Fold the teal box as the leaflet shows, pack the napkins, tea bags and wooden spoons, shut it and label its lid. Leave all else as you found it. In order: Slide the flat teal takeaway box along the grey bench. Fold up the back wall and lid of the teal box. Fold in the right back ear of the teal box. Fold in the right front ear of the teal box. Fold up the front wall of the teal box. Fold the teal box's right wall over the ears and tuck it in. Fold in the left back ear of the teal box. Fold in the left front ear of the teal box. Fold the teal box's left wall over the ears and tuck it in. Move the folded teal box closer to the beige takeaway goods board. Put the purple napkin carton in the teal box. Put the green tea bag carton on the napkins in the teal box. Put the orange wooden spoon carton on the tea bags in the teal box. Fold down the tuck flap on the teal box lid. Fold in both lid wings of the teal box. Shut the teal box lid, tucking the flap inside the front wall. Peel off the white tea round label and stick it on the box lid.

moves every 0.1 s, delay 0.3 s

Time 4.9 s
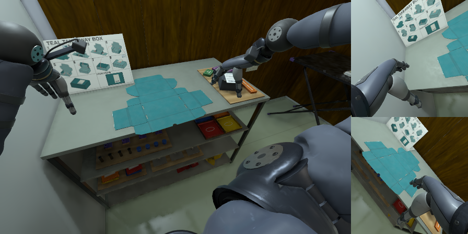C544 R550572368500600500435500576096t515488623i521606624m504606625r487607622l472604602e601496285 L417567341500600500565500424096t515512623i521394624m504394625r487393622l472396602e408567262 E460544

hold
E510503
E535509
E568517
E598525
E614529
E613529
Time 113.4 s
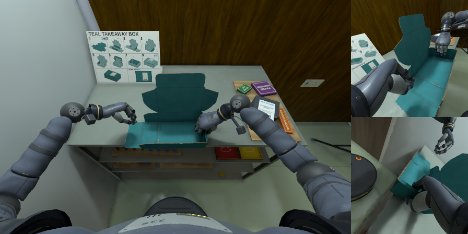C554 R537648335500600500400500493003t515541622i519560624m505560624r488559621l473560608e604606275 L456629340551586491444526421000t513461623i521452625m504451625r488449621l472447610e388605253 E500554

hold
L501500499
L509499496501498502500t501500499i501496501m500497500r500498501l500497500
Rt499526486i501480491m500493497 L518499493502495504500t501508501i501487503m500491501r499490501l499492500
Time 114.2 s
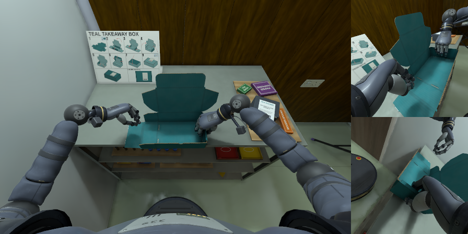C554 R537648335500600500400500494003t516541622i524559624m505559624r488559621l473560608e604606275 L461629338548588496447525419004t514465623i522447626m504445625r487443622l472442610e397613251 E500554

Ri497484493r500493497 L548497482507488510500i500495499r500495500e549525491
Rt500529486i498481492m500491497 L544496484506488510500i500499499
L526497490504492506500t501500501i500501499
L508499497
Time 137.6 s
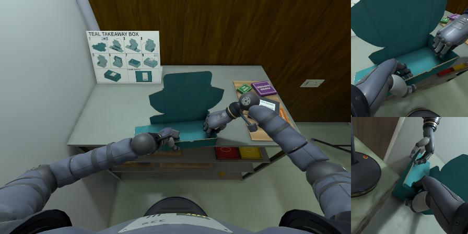C554 R547648336500600500401500487005t515538623i521558624m504558624r488558620l472557609e608603274 L504644319550586488502485401022t515472625i521434626m504435625r488434621l473432610e404609274 E500554

L507472499503501504500
L515481498507501508500t500501500
R501500500500501500500 L521488498511501511500
R502500501500502500500 L524492497513502512500
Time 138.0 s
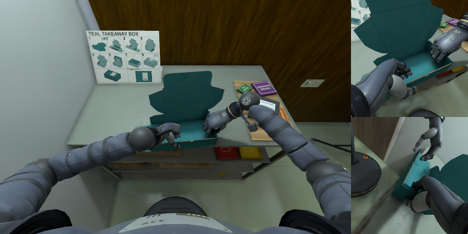C554 R547647336500600500401500487005t515538623i521558624m504558624r488558621l472557609e609603274 L505633319549586490502487401034t515477625i521429626m504428625r488428621l473426610e404607278 E500554

R502500502500503500500t501508498r500498499l501499500 L525495497513502513500
R502501502500504500500 L525496497513502513500e540500519
L525496497513502513500e540497518
R501500501 L525496498513502513500e541496515
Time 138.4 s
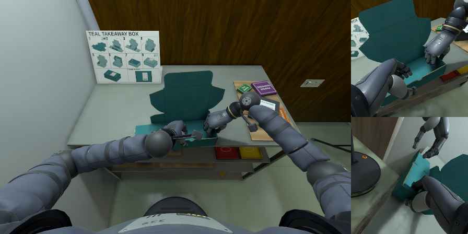C554 R547647336500600500401500489005t515538623i521558624m504558624r488558621l472557609e609603274 L513629319534594504501504400035t515478625i521428626m504428625r488428621l473426610e417609286 E500554

L527498498513501513500e544496512
L531500498512499513500e548495509
L537502500509496510500e552495503
Rt500509497l499499500 L541506503505493506500e554497496
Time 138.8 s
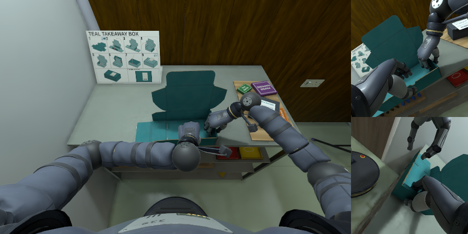C554 R548648337500600500400500492005t515538624i521558624m504558624r487558620l473557609e609603274 L524627319515596522495523403035t515478625i521428626m504428625r488428621l473426610e435608293 E500554

L538508505503492502500e547499492
L529507504501493500500e536499491
L518504502500495500500
R499499500 L507502501
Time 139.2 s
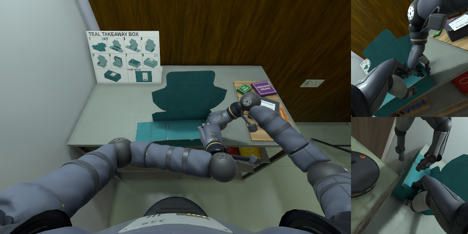C554 R548648337500600500400500492005t515538624i521558624m504558624r487558620l472557609e609603274 L539629320500594534499534406035t515478625i521428626m504428625r488428621l473426610e458607295 E500554

L501501500500499499500
L499500500
hold
hold
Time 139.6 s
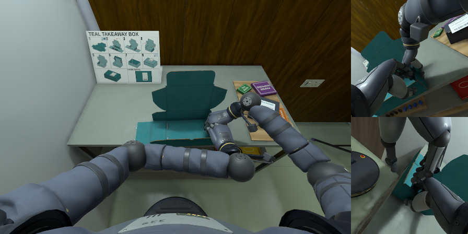C554 R548648337500600500400500492005t515538624i521558624m504558624r487558620l472556610e609603274 L546631321498594534505534406035t515478625i521428626m504428625r488428621l473426610e469606292 E500554

L499503500502503500500
L497506501505506500500e489506498
L496508501506507500500e485511494
Rt499508497m500497499l501500499 L495511501506508500500m500499500e483513491
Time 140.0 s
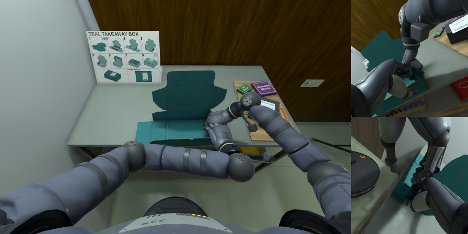C554 R548648337500600500400500492005t515538624i521558624m504558624r487558620l472556610e609603274 L546631321499594534505534406035t515478625i521428626m504428625r488428621l473426610e469606292 E500554

L497512501505505500500e487511491
L498513502502502500500m500498500e493509490
L499515503e495511487
L498515502e496512485
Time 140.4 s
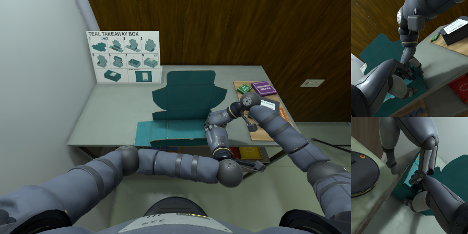C554 R548648337500600500400500492005t515538624i521558624m504558624r487557620l473556609e609603274 L545634321503590543495543410034t515478625i521428626m504429625r488428621l473426610e463610289 E500554

L497518502m500497501e495510489
L496522503e495506494
Rt502509497l500501500 L496521504i501503500
Rt503510497i500496499r501499500 Li501505500
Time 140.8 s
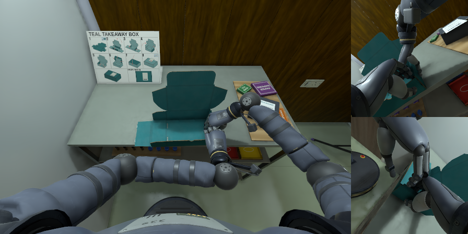C554 R548648337501600499400500492005t514537624i521558624m504558624r487557620l473557609e609603274 L545638322504589545494546411036t515478625i521426625m504428625r488428621l473426610e461615285 E500554

L497519506i501507500
Li501508501
Rl500501500 Li501509501
Rt504511497 Li501510501m500501500
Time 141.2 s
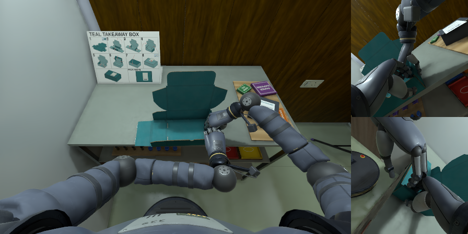C554 R548648337500600500400500492006t513537624i521558624m504557624r488557620l473557609e609603275 L545639322505588548495548412038t515478625i521423625m504427626r488428621l473426610e460616284 E500554

Li501511500
Ri499495499 Lm500501499
Rl500501500 Li500512499
Li500512499
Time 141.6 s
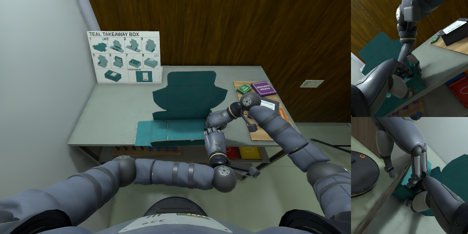C554 R548648337501600500400501492006t513537624i521557624m504557624r488557620l473558609e609603275 L545638322506588548495548413038t515478625i521424626m504427626r488428621l473426610e461616284 E500554

Rt503509498i500496499m500498500 Li500513499
Rt501503499i500499499m500499500 Li500514498m500500501
Rt500499500i500501500m500501500r500501500
Rt500498500i500502500m500503500r500503500l500502500 Li500515498
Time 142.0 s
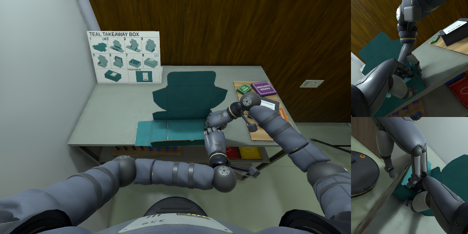C554 R548648337500600500400500492006t513536624i520557625m504557624r488557620l473559609e609603275 L545638322506587548495548413037t515478625i521425626m504428625r488428621l473426610e461616284 E500554

Rt500497500i500504500m500504500r500504500l500503500 Li500515498
Rt500496500i500505500m500505500r500505500l500505500 Lm500499500
Rt501492499i500508500m500507500r500508501l500509500 Li500516497
Rt502493500m500506501r499507501 Li500517497
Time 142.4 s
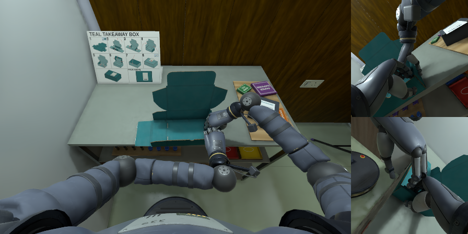C554 R548648337500600500400500492010t513534624i521559625m504559625r488559620l473560609e609603275 L545638322506587548495548413036t515478625i521425626m504429626r488428621l473426610e461616284 E500554

Rr499505501l500505500
Rm500502500 Li500518497
Ri500501501 Lm499499500
Rm500501500r500501500 Li499519496
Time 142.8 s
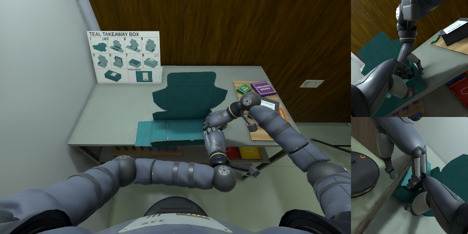C554 R548648337500600500400500492025t514526624i521567625m504567625r488567621l473569609e609603275 L545638322506587548495549413036t515478625i521425626m504428626r488428621l473426610e461616284 E500554

hold
hold
R501500502 Li499520496
R500494504501501498500 Lm500499500
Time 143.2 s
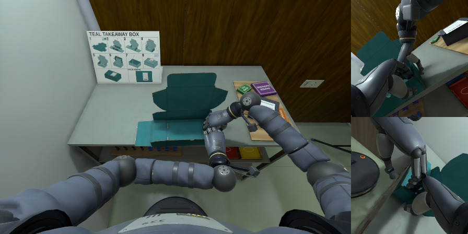C554 R548648337500600500400500492028t515525624i521568626m504568625r487569621l473570609e609603275 L545639322506587548495548413036t515478625i521426626m504428625r488428621l473426610e461616284 E500554

R500487507501503495500
R500480510500503495500 Li500521496
R500476511500503496500 Li500521495
R502475511500504498500 Lm501501500
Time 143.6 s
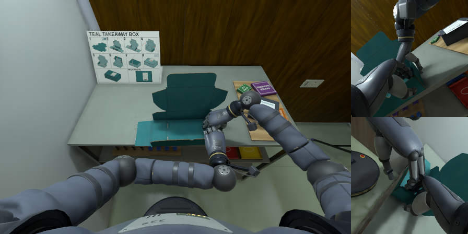C554 R548645338503600500400503494028t515525624i521568626m504568625r487569621l473570609e609602275 L545639323506588548495548413036t515478625i521426626m503428625r488428621l473426610e460616284 E500554

R506477511500503500500
R511485511500502500500 Li499521495
R513494511
R509499508499500499500
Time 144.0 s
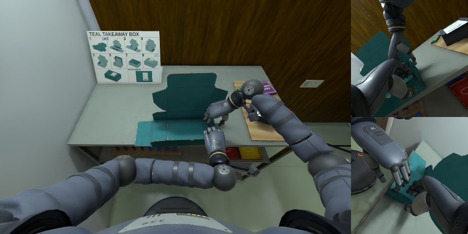C554 R548634341508600500400508499028t515525624i521568626m504568625r487569621l473570609e610599280 L545638323506588548495548412036t515478625i521427625m504428625r488428621l473426610e461616284 E500554

hold
Li500521495
hold
Li500522495
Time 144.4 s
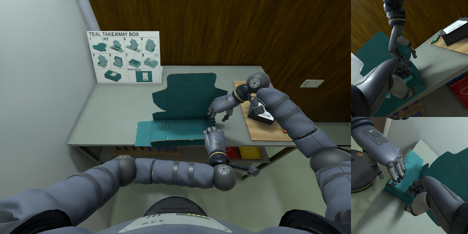C554 R552631344509600500400509500028t515525624i521568626m504568625r487569621l473570609e610596282 L545638323506588548495548412035t515478625i521427625m504428625r488428621l473426610e460616284 E500554

hold
R501502503 L498519502
R502503505
hold
R501502503 Li498522495
hold
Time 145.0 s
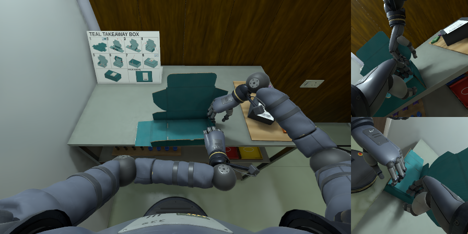C554 R552631345509600500400509500028t515525624i521568626m504568625r487569621l473570609e610596282 L545638323506588548496548412035t515478625i522428625m504428625r488428621l473426610e460616284 E500554

hold
R502508503 Li499522494
R502514504
R502517503e496507496
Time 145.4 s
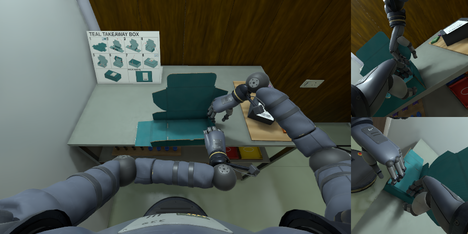C554 R552632345509600500400509500028t515525624i521568626m504568625r487569621l473570609e610596282 L545638323506588548496548412035t515478625i521428626m504428625r488428621l473426610e460616284 E500554

R503517503 Li500522494
R505522502i500502500
R506526502 L497518502
R507527502m500503501 L499511503
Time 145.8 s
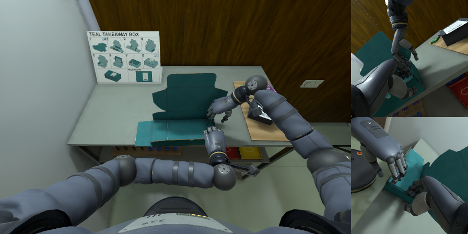C554 R552635346508600500400508500027t515525624i521566625m504568625r487569621l473570609e609598282 L545639323506588548495548412035t515478625i520428625m504428625r488428621l473426610e461616285 E500554

R509526502499500497500i500506503m499505502 L501502502
R509525502i500508504m499506503 L500492501494500503500i498523493
Ri500510505m499508504 L498479500494501501500t500495500i500503500m500504500r500504500l500503500
Ri499513505m499510505 L488475499493503500500t500494500i500491503m500505500r500505500
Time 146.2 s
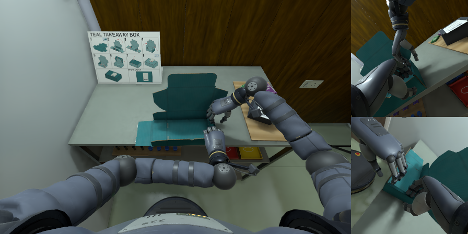C554 R552636346505600501400505499023t515525624i521563622m505564623r487569621l473570609e609599282 L545639323504589546495546412032t515478625i521435624m504428625r488427621l473426610e461616285 E500554

Ri499518506m499513506 L476478502493505500500t500494500i501486505m500505500r500505500l500504500e475496512
Ri500522507m499516507 L462486508493508500500t500494500m500505500r500505500l500505500e456496513
Ri500526507m500519507 L452494512494511499500t500494500i500496501m500505500r500505500e439495509
Ri500529507m500515505 L448497514495512498500t500495500m500505500r500505500l500506500e429491504
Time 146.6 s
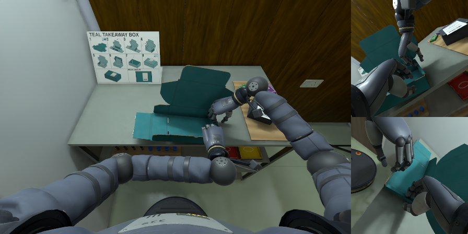C554 R553636346506600501400506500017t515525624i521556621m504559621r487569621l473570609e609598282 L540630321505592539491539408023t515474625i521439624m504432625r488431621l473429610e458615287 E500554

R498517501i500538508m501497498 L449496513495513498500t500495500m500505500r500505500l500506500e428484499
Ri500544509m500493497 L450497512495513498500t500495500m500505500r500505500l500506500e429479495
Ri500547508m500493498 L452497512496511498500m500505500r500505500l500506500e433475491
Ri500544504m500497499 L462498510497508498500t499501500m500506500r500505500l500506500e449477490
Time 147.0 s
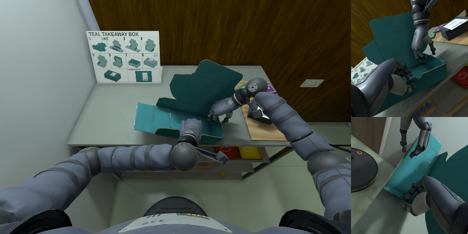C554 R554638346508600500400508500021t515525624i520546618m504577628r487569621l473570609e609598281 L520626324512595530477532408017t515467625i521433626m504438626r488438621l473435610e434612290 E500554

R500515501i501542503 L476500507497506499500m500506500r500505500l500506500
Ri501543502 L489501505m500506500r500505500l500505499
L496502504t501488496i500506498m500502498r500501500l500499499
Lt503474490i500514496m500504496r500499500
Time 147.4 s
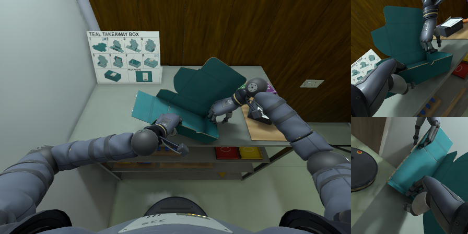C554 R554638346508600501400508500023t515525624i520559622m504569625r487569621l473570609e609598281 L502624327518596523463528411011t515465625i521432626m504445626r488444622l473443610e406602287 E500554

Ri501539501m500498499 Lt505464481i499520493m500508494r500498500
Rm500497499 Lt505467481i499516494m500511494
R497516500m500496499 Li500515494m501512493
Ri502538501 L500502505t504470483i500516494m502513493l500501500
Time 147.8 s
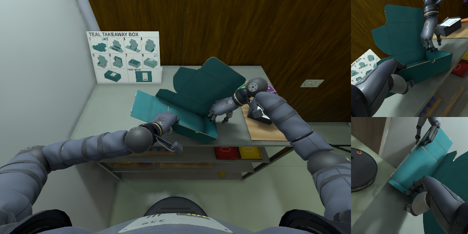C554 R553637346507600501400507500026t515525624i520562623m504571626r487569621l473570609e609598281 L500624327518596522462527412000t516456622i521440624m504446625r488446622l473443609e402600286 E500554

R497516500 L500503506r500501500
Rm500495500 L500504507t503470482
Ri502538502 L501504506t503469482
Rm500494499
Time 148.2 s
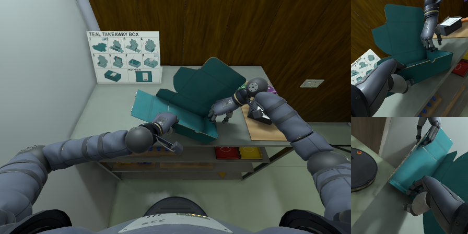C554 R554638346507600501400507500026t515525624i521563623m504571625r487569621l473570609e609598281 L500624328518596522462527412000t516455622i521441624m506446625r487445622l472443609e402600286 E500554

Rm500494499
hold
R497513500m500493499 Lt502474486i500512495m498509495
R497506500 Lt500481491i500508497m498507496
R497497500m500492498 Lt500485494i500506498m498506497
R497489500 L502503503500501499500t500488495i500505499m500507497
R499481501i500493500m500500499 L500504500t499491497i500505499
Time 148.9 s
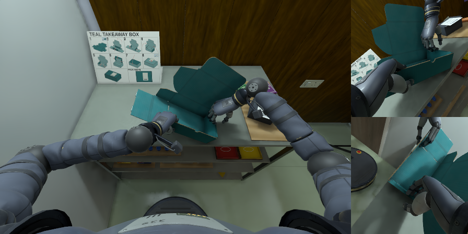C554 R554637346507600501400507500026t515525624i521563623m504571626r487569621l473570609e609598281 L500624328518596522462527412000t516455622i520441624m506446625r488446622l472444609e402600286 E500554

R500478500i499474501m500504501 L497508494500499500500t499493497i500505499m501507497
R500484498i499474500m500505501 L495514490500497500500t499494498i500504499
Ri499485499 L494519490500497500500t499496498i500502499m500505497
L494521491500497501500t498498499i500501499
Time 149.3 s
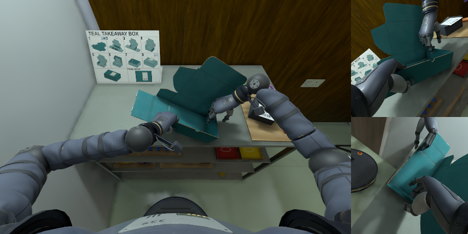C554 R553632345508600500400508499039t515525624i522595626m504564624r487569621l473570609e610596280 L500625327519596521461527412000t516456623i520440624m504446625r488446622l472444609e401600284 E500554

R501501501 L495521491500497501500m500504498
L497521490500498500500m501503499e498507488
L499521489500498500500e500507489
L499521490501497500500t498497499e502508489
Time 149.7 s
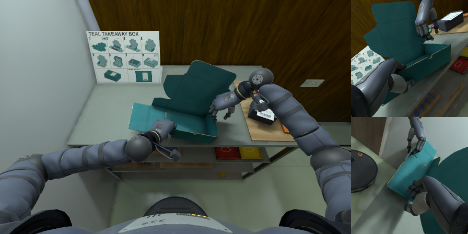C554 R553628345508600500400508500028t515525624i521569626m504568625r487569621l473570609e610595282 L498633324518596522465527410000t516457623i520439624m504447625r488446622l472444609e400603279 E500554

L501521490500497500500e503509489
L502520491
L502519492500498501500
L501514494
